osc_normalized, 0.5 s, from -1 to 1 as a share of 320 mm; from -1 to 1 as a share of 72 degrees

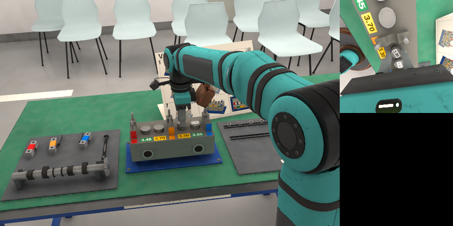R 613 213 918, 0 0 -100, 99 11 0, 28. Camera -269 224 1500, 85 3 -53, 0 -100 -5

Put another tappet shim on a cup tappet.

[0.001, 0.000, -0.011, 0.000, 0.000, 0.000, 1.00]
